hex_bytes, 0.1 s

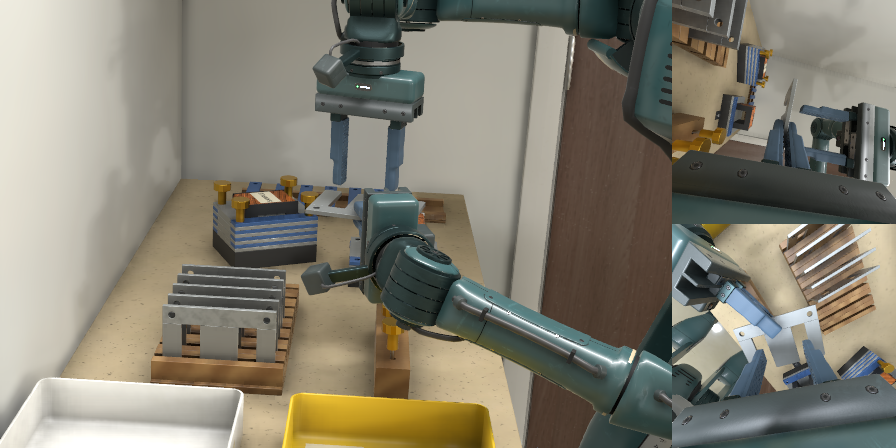R 50 350 1208, 1 100 1, -94 1 34, 50. L 50 386 1176, -23 0 97, -1 -100 -1, 5. Base. Camera 553, 2 32 95, 100 -5 0

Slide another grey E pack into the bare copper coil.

8157FC80F7FD7F67E58AC800800800800800800FFF800800800
